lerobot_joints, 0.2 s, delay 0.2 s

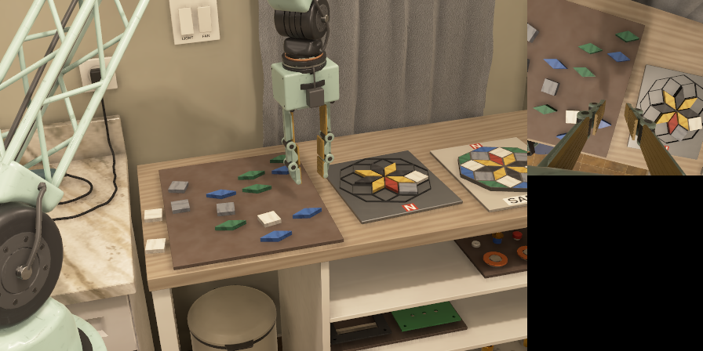R joints -25 45 101 -1 33 -50, 753 336 82, 2 0 -100, 97 -26 2, 49. Torso joints 151. Camera -43 -733 792, 47 74 -48, 83 -56 -6
{"j1.pos": -25.1, "j2.pos": 45.0, "j3.pos": 101.0, "j4.pos": -0.7, "j5.pos": 33.0, "j6.pos": -49.6, "grip.pos": 28, "t1.pos": 151.3}

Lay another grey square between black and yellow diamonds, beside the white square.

{"j1.pos": -30.8, "j2.pos": 41.8, "j3.pos": 109.7, "j4.pos": 0.4, "j5.pos": 28.5, "j6.pos": -36.2, "grip.pos": 28, "t1.pos": 151.3}
